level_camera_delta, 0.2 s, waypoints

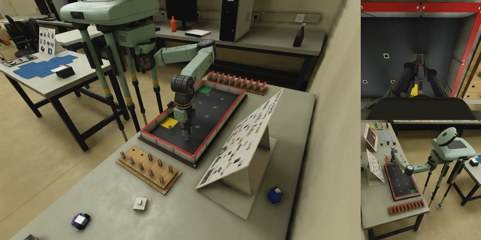R -16 560 589, 0 100 0, -57 0 -82, 11. Base. Camera 1382, -5 64 77, 100 7 0

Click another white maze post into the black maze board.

R500509500500500500489 B500500500
